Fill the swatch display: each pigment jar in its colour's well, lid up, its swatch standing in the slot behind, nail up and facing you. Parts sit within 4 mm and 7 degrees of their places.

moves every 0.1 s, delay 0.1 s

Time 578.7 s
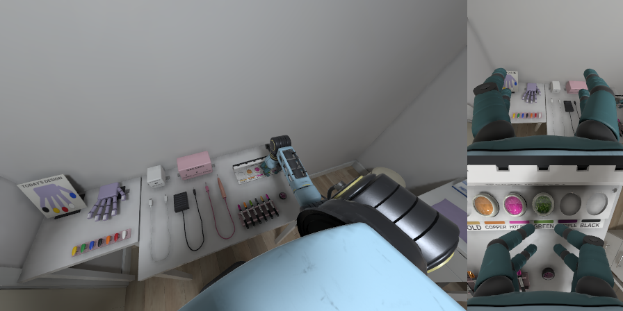C550 R548671363501600510595496532028t519478631i519521631m481521631r481478631e561616285 L379552268479537591595486527112t519566631i519434631m481434631r481566631e398600186 E467550

R523497437511500497500t500498500i500503500m500502500r500498500
R523497438510500497500m500503500
R521498443509500498500
R518498451508501498500
R514499464
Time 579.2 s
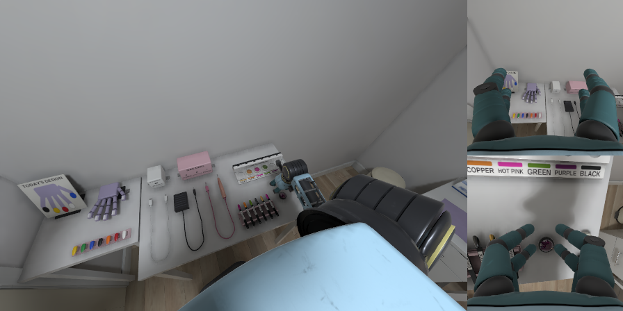C550 R557670338505597525594487531031t519476631i519523631m481524631r481477631e570615249 L379552268479537591595486527112t519566631i519434631m481434631r481566631e398600187 E467550

R509499479503500499500
hold
hold
R501500499500500500500
hold
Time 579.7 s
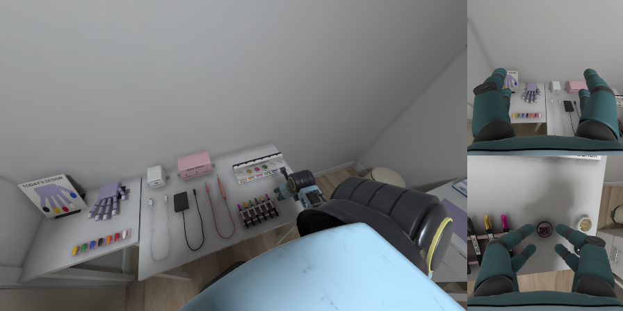C550 R559669333506596528594486530032t519476631i519524631m481524631r481477631e571612242 L379552268479537591595486527112t519566631i519434631m481434631r481566631e398600186 E467550

R500501500499500500500
R501505502493500501500
R502511505487500503500
R503515508481500504500
R503518509478501505500
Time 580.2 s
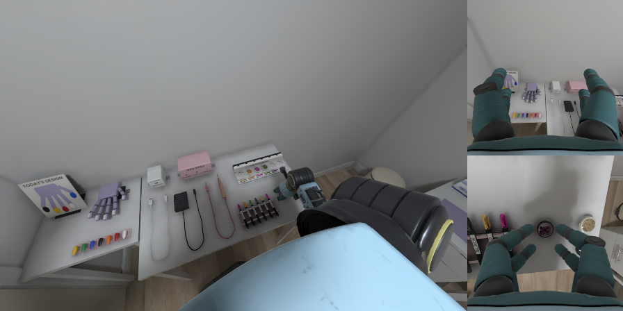C550 R559671333504598520594490531032t519476631i519524631m481524631r481477631e571613246 L379552268479537591595486527112t519566631i519434631m481434631r481566631e398600187 E467550

R503521507482501504500
R502522505488500503500
R502517502494500501500
R501509500
hold
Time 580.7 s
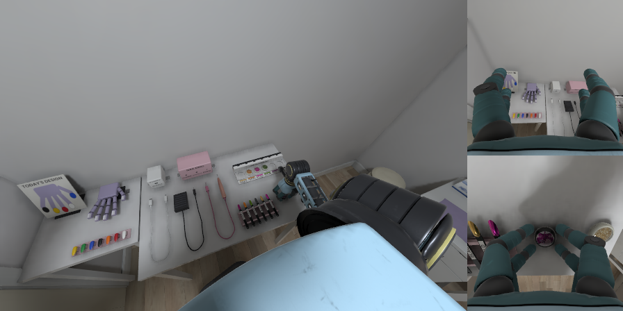C550 R560680335500600500595500532032t519476631i519524631m481524631r481477631e570616260 L379552268479537591595486527112t519566631i519434631m481434631r481566631e398600186 E467550

Rt500504500i500495500m500496500r500504500
hold
Rt500504500m500496500
Rt500504500i500495500m500496500r500504500
Rt500504500i500495500m500496500r500504500
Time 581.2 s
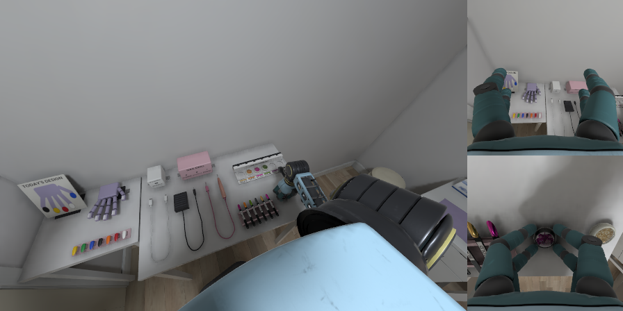C550 R560680335500600500595500532022t519481631i519519631m481520631r481481631e570616260 L379552268479537591595486527112t519566631i519434631m481434631r481566631e398600186 E467550

Rt500504500m500496500r500504500
Rt500504500i500495500m500496500r500504500
Rt500504500i500495500m500496500r500504500
Rt500501500i500499500m500499500r500501500
Rt500501499i500497498m500497499r500503499
Ri500497498
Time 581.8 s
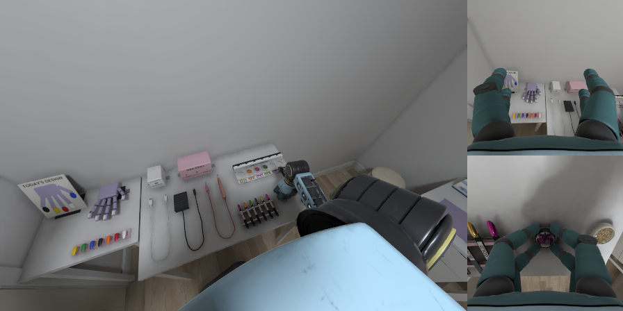C550 R560680335500600500595500532015t519484631i519515632m481517631r481484631e570616260 L379552268479537591595486527112t519566631i519434631m481434631r481566631e398600186 E467550

hold
Rm500498499r500502499
hold
Ri500498500
hold
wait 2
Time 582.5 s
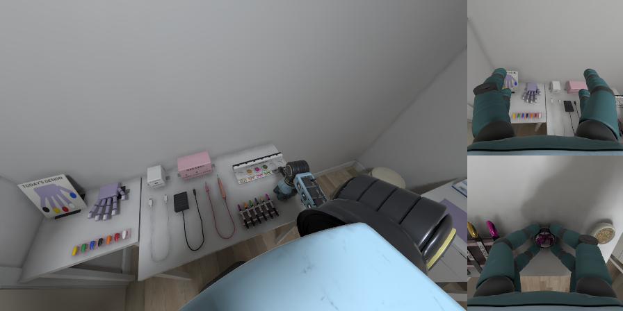C550 R560680335500600500595500532015t519484631i519515631m481516631r481484631e570616260 L379552268479537591595486527112t519566631i519434631m481434631r481566631e398600186 E467550

R500488501
R500477506502500500500e506498502
R498472521509500499500
R496475537515500498500
R494480551518500498500
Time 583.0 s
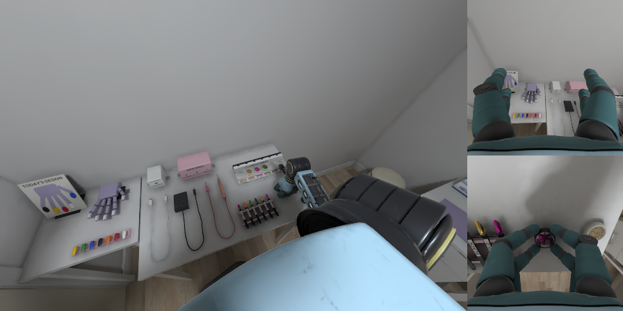C550 R560674337501600503595499532015t519484631i519515631m481516631r481484631e572616260 L379552268479537591595486527112t519566631i519434631m481434631r481566631e398600186 E467550

R492484559517500498500
R492490563
R492495565504499500500
R493500566496499501500i500497499
R493504564490499502500
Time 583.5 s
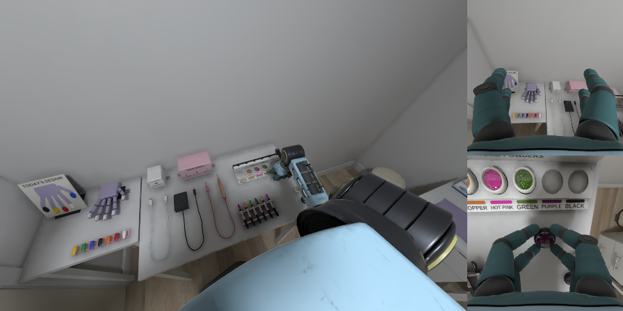C550 R557669360503598521595491531015t519484631i519515631m481516631r481484631e568617274 L379552268479537591595486527112t519566631i519434631m481434631r481566631e398600186 E467550

R494508553486500502500
R496512540485500502500
R498514523488500502500
R499515511492500501500
R499514503
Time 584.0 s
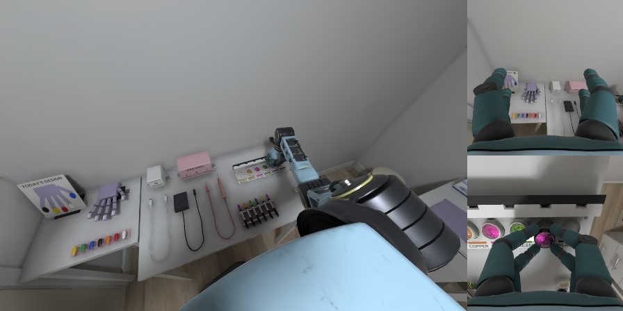C550 R555673379500600504595499532015t519484631i519515631m481516631r481484631e560608301 L379552268479537591595486528112t519566631i519434631m481434631r481566631e398600186 E467550

R500513500498500500500
R500509499
hold
Ri500498499
hold
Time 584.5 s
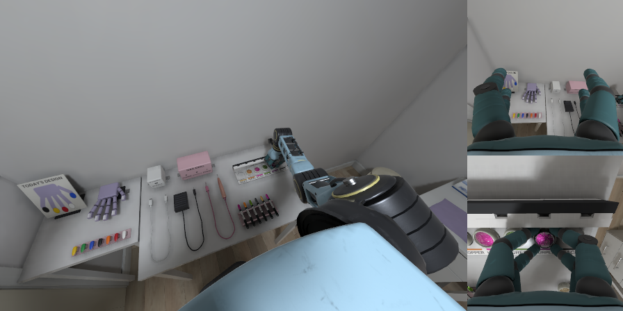C550 R554677381500600500595500532014t519484631i519514631m481516631r481484631e558605306 L379552268479537591595486527112t519566631i519434631m481434631r481566631e398600186 E467550

hold
Rt500501500i500499500m500499500r500501500
Rt500499500i500499500m500499500r500499500
Rt500498500i500502500m500502500r500497500
Rt500495500i500504500m500505500r500495500
Ri500505500
hold
Rt500497500i500504500m500504500r500497500
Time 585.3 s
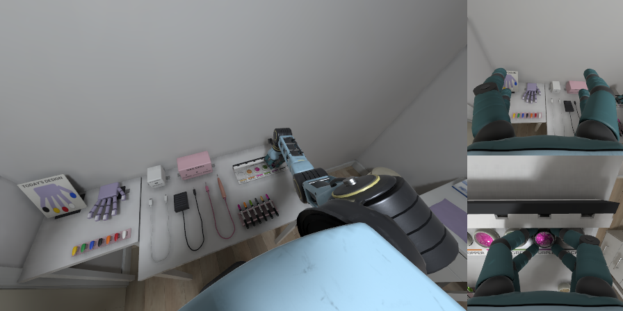C550 R554677381500600500595500532019t519481630i519516630m481519630r481481630e558605306 L379552268479537591595486527112t519566631i519434631m481434631r481566631e398600186 E467550

Rr500497500
R501495498i500503501
R502484496501500500500t500498501m500502501
R507477486507500499500i500503501
R515476470514500497500
R524481454520500496500
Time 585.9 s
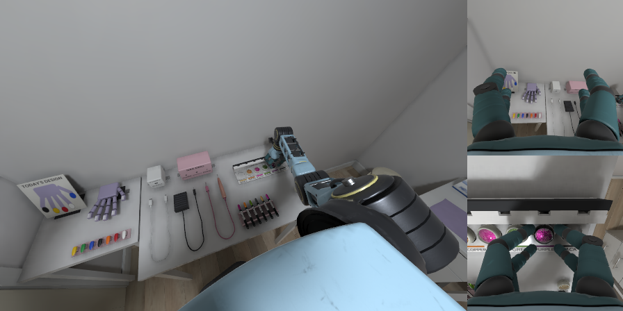C550 R555673379500600503595498532028t519477631i519521631m481523631r481478630e562610298 L379552268479537591595486527112t519566631i519434631m481434631r481566631e398600186 E467550

R529485443522500495500r500500501e539521408
R531488442519500495500i500501500r500499501
R530492445513500496500
R527495452507500496500
R524498458502500497500
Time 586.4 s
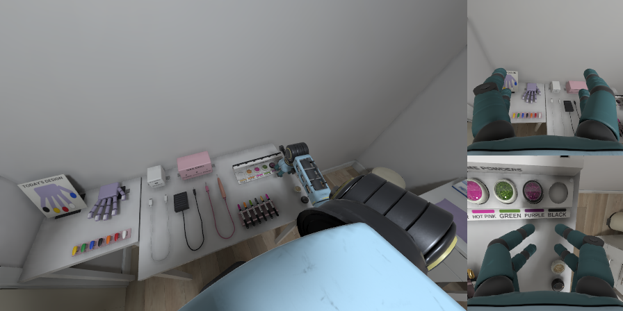C550 R565668362506596527594486531029t519477631i519522631m481523631r481477631e572615271 L379552268479537591595486527112t519566631i519434631m481434631r481566631e398600187 E467550

R524500458499500497500t500499500i500501500m500501500
R526501454498500497500
R529502449497501496500r500499500e512486454
R530503446497502496500
R529504449497502496500
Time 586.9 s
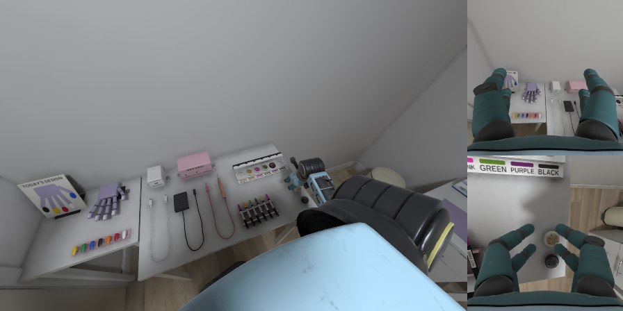C550 R575668344510596528593481530031t519476631i519523631m481524631r481477631e577612252 L379552268479537591595486527112t519566631i519434631m481434631r481566631e398600186 E467550

R525504456497502496500
R518503469
R510502482
hold
hold
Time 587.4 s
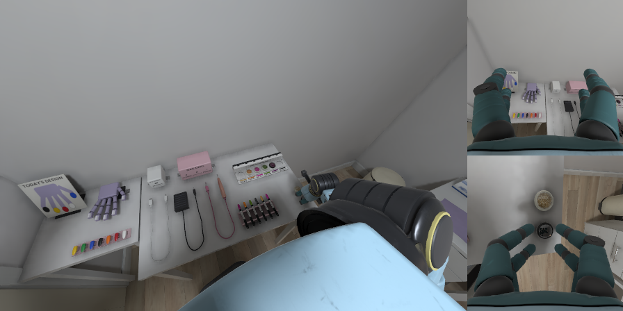C550 R584669328515596525593478529031t519476631i519524631m481524631r481476631e578607238 L379552268479537591595486527112t519566631i519434631m481434631r481566631e398600187 E467550

hold
hold
R503505502494500504500
R505510505488500507500
R506515507483500511500
R507517509481500512500
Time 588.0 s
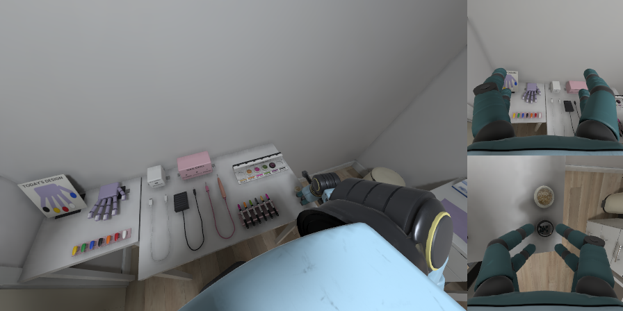C550 R584671328512597520594482530031t519476631i519524631m481524631r481476631e580607241 L379552268479537591595486527112t519566631i519434631m481434631r481566631e398600187 E467550

R506520507485499510500
R504521505489499507500
R501517502
R500509500
hold
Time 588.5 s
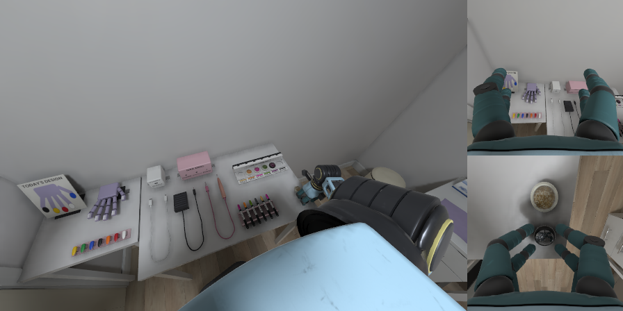C550 R586679329500600500595500532031t519476631i519524631m481524631r481476631e582610255 L379552268479537591595486527112t519566631i519434631m481434631r481566631e398600186 E467550

Rt500505500i500495500m500495500r500506500
hold
Rt500505500i500495500m500495500
Rt500505500i500495500m500495500r500506500
Rt500505500i500495500m500495500r500506500
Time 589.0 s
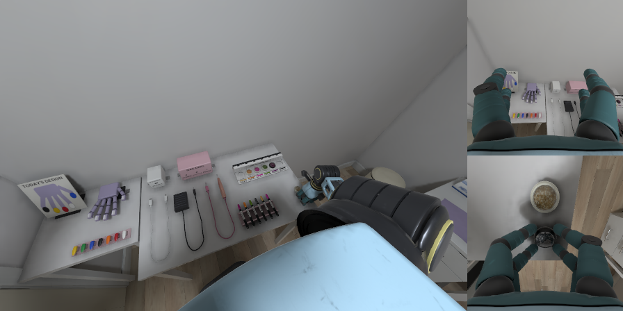C550 R586680330500600500595500533022t519481631i519519631m481519631r481481631e582610255 L379552268479537591595486527112t519566631i519434631m481434631r481566631e398600186 E467550

Rt500505500i500495500m500495500r500506500
Rt500506500i500494500m500495500r500506500
Rt500503499i500496498m500496498r500504498
Rm500496498
hold
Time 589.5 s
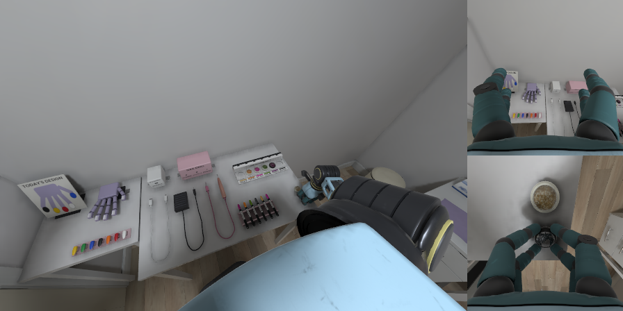C550 R586679330500600500595500533014t519486632i519516632m481516632r481486632e582610255 L379552268479537591595486527112t519566631i519434631m481434631r481566631e398600186 E467550

hold
hold
R499487502502500499500
R497475508504500498500
R490469524511501495500e502499500
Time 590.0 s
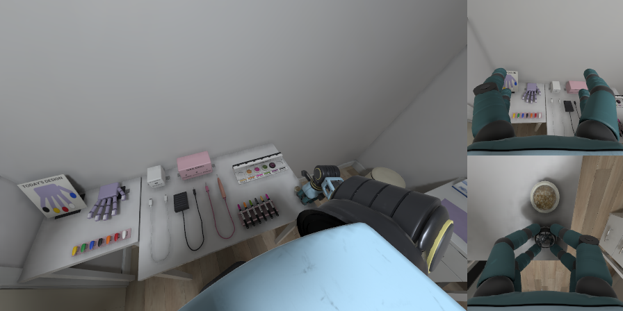C550 R586679330500600500595500533014t519485631i519515631m481516631r481486631e582610255 L379552268479537591595486527112t519566631i519434631m481434631r481566631e398600186 E467550

R484472540518501493500
R478478554521500492500
R476483559521500493500
R478489556515500496500
R480494550510500498500
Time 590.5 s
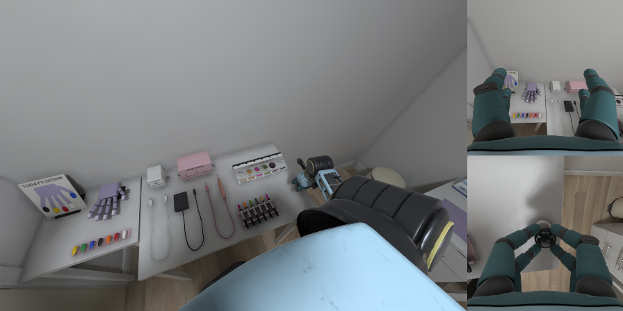C550 R580669345509597521594485530014t519486631i519515631m481516631r481486631e581611258 L379552268479537591595486528112t519566631i519434631m481434631r481566631e398600187 E467550

R482498549504500501500
R481500552499500503500
R479504558492500505500
R477506562487500506500
R480509559483500506500
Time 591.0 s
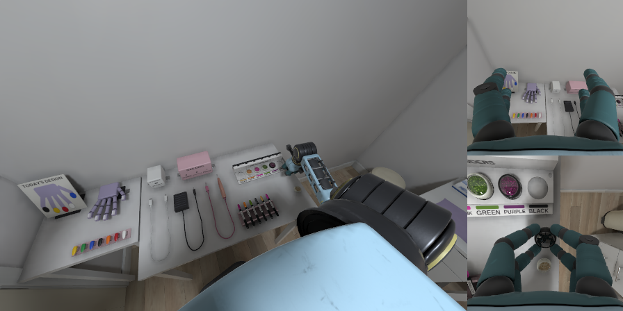C550 R571669369507597523594486530014t519485631i519515631m481516631r481486631e573612284 L379552268479537591595486527112t519566631i519434631m481434631r481566631e398600186 E467550

R483511549481500506500
R490513532484500504500
R495515516488500503500
R498515505
R499514500
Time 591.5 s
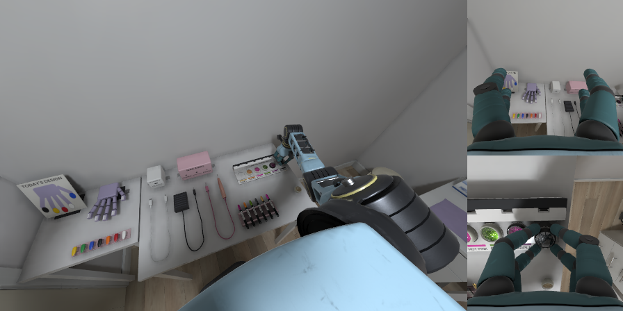C550 R566674384501600503595498531014t519485631i519515631m481516631r481486631e564602307 L379552268479537591595486528112t519566631i519434631m481434631r481566631e398600186 E467550

R500510499
hold
hold
R500501499
hold
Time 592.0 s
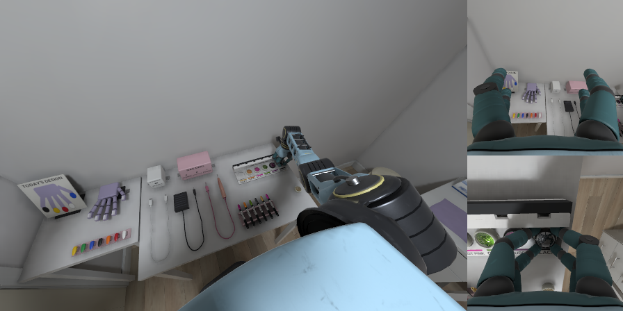C550 R566677385500600500595499531014t519486631i519516631m481516631r481486631e561600312 L379552268479537591595486527112t519566631i519434631m481434631r481566631e398600186 E467550

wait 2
R499501499i500498500m500497500r500502500
Rt500501500i500499500m500499500r500501500
Rt500499500i500501500m500501500r500499500
Rt500496500i500503500m500503500r500496500
Rt500494500i500505500m500505500r500494500
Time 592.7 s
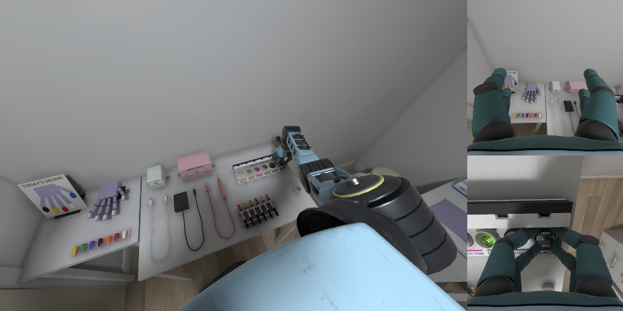C550 R566677385501600500595499531015t519486631i519517631m481517631r481485631e561600311 L379552268479537591595486527112t519566631i519434631m481434631r481566631e398600186 E467550

Rt500492500i500507500m500507500r500492500
Rt499492500i500507500m500508500r500492500
Rt499493500i500508500m500507500r500493500
R500499498m500505500
R501490497t500497500i500504501m500502500
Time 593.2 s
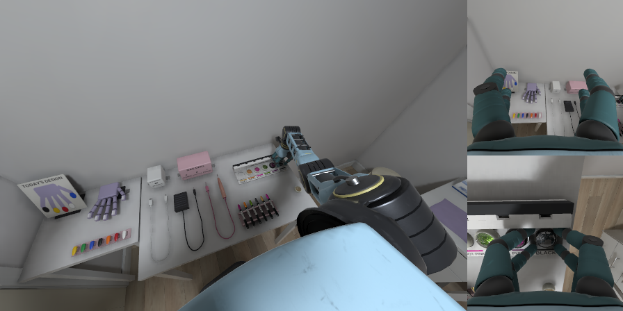C550 R565677385500600500595499531027t519477631i519520630m481523631r481478630e561600311 L379552268479537591595486527112t519566631i519434631m481434631r481566631e398600186 E467550

R503481493501500500500t500502500i500499501m500496500r500503500
R508479478503500499500i500496500r500504500
R513482461506500497500t500503500
R517489446509500496500t500501500i500499500r500501500
R519493438510500495500t500499501i500503501m500502501r500498501e536523421
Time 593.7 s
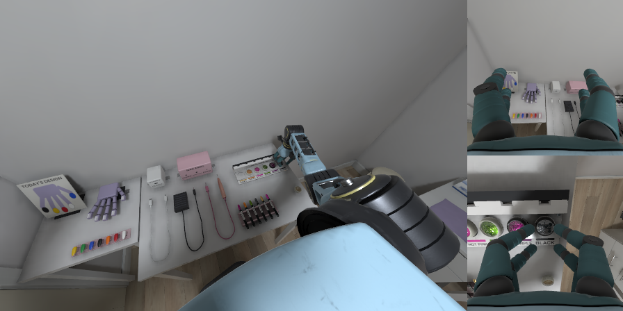C550 R568672378502600505595496531027t518477631i519520630m481521631r481479630e569608296 L379552268479537591595486527112t519566631i519434631m481434631r481566631e398600186 E467550

R520495436511500495500
R520496436510499495500i500504500m500502500
R520497438510499496500i500502500r500498500
R520497440509500496500
R518498448508500496500
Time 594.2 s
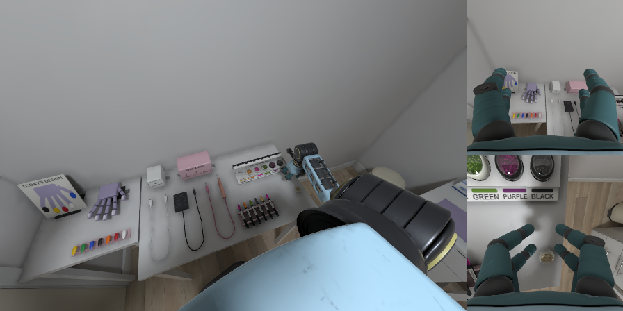C550 R574670357508598518594486531031t518476631i519523631m481523631r481477631e578612271 L379552268479537591595486527112t519566631i519434631m481434631r481566631e398600186 E467550

R515498458507500496500
R510499473
R505499485
hold
R501500498
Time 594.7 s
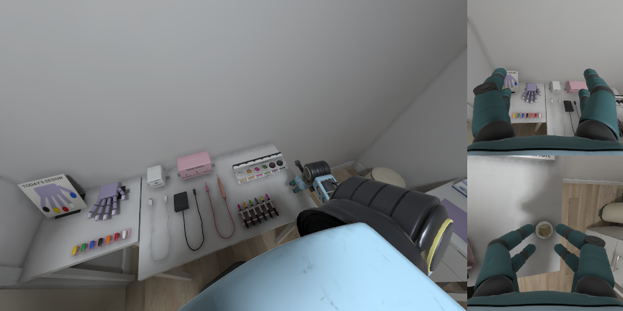C550 R579669342512596527593480530031t518476632i519523631m481523631r481476631e580610251 L379552268479537591595486527112t519566631i519434631m481434631r481566631e398600187 E467550

hold
hold
R502505502494501503500
R503510505487501506500
R505515508481501509500
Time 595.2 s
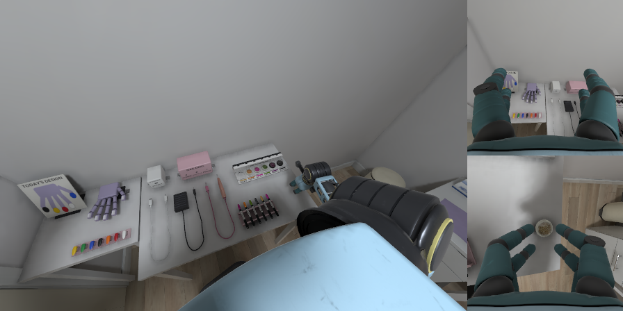C550 R580669341512596526593480530031t518476632i519523631m481523631r481476631e580610251 L379552268479537591595486527112t519566631i519434631m481434631r481566631e398600186 E467550

R506518509479500510500e506500547
R505521508483500508500e504499540
R504522505489500506500
R502516501494500503500
R501509499
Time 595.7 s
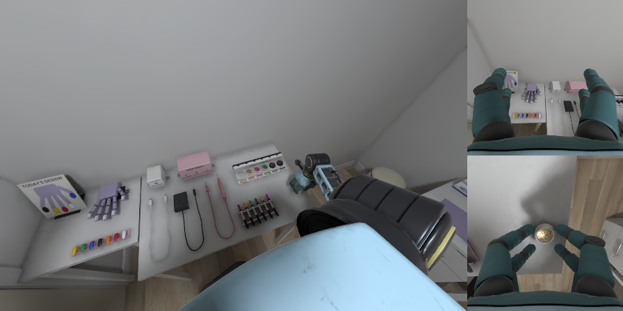C550 R581677343501600502595498532031t518476632i519523631m481523631r481476631e581611266 L379552268479537591595486527112t519566631i519434631m481434631r481566631e398600186 E467550

hold
Rt500506500i500495500m500495500r500505500
hold
Rt500506499i500495500r500505500
Rt500506499i500495500m500495500r500505500
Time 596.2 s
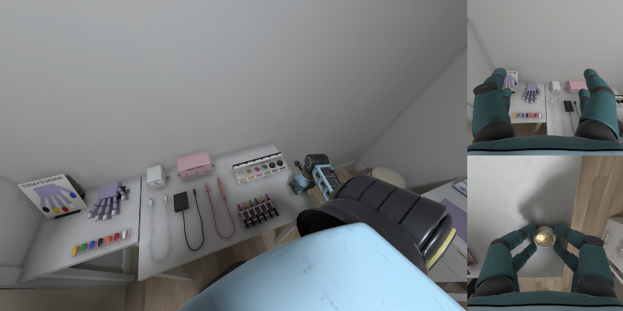C550 R581680344500600500595500532023t518481632i519520631m481520631r481479631e581611268 L379552268479537591595486527112t519566631i519434631m481434631r481566631e398600186 E467550

Rt500506500i500495500m500495500r500505500
Ri500495500r500505500
Rt500499500i500495500m500501500r500505500
Ri500500499m500501500r500505500
Rt500504499i500496499m500495499r500503499
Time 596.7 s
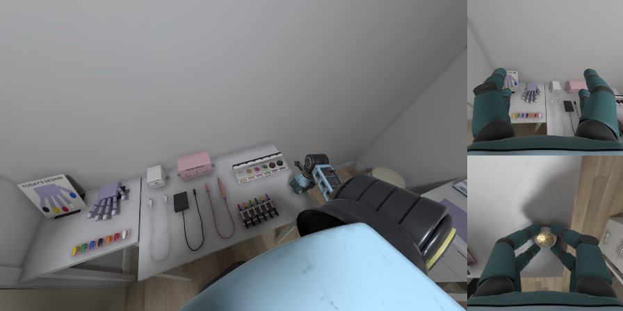C550 R581680344500600500595500532015t518485632i519516632m481517631r481484631e581611268 L379552268479537591595486527112t519566631i519434631m481434631r481566631e398600186 E467550

Rt500505499m500495499
hold
Rr500503498
Ri500496498
hold
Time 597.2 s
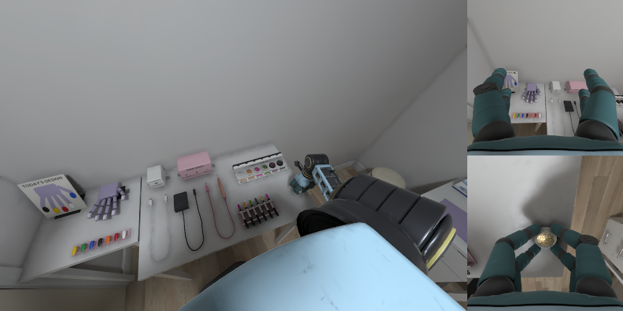C550 R581680344500600500595500532014t518486631i519516632m481516631r481485631e581611268 L379552268479537591595486527112t519566631i519434631m481434631r481566631e398600186 E467550

Rr500503499
hold
hold
R497487500501500500500
R491475502504500499500
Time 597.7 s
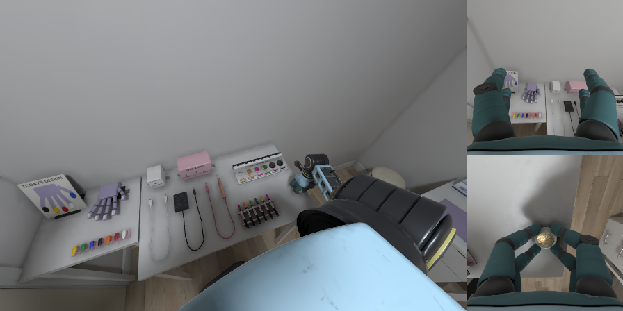C550 R581679344500600500595500532014t518486631i519516631m481516631r481485631e581611268 L379552268479537591595486527112t519566631i519434631m481434631r481566631e398600186 E467550

R474470506510500498500
R456473510517500497500
R442479514520500498500
R435483516519500499500
R432488517516500501500
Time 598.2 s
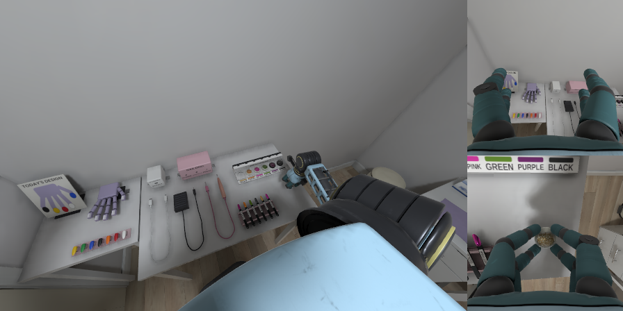C550 R567670348503598517595492531014t518486631i519516631m481516631r481485631e579612263 L379552268479537591595486528112t519566631i519434631m481434631r481566631e398600186 E467550

R431492518511500503500
R431495519507499504500
R431498519502499505500
R431500519498499505500e466508533
R432501520494499505500
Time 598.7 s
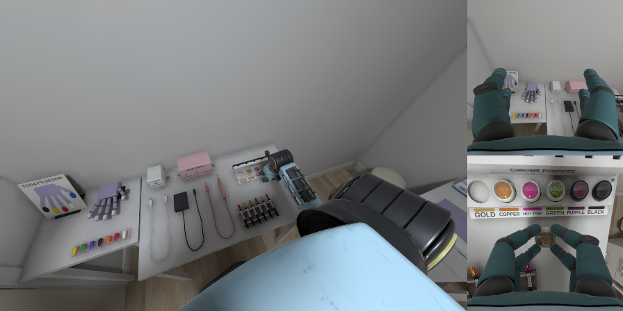C550 R540667356500596529595491530014t518486631i519516631m481516631r481485631e567618267 L379552268479537591595486528112t519566631i519434631m481434631r481566631e398600186 E467550

R432503520489499503500
R434506520485499501500
R442509518483500499500
R453511516483500498500
R470514511486500498500
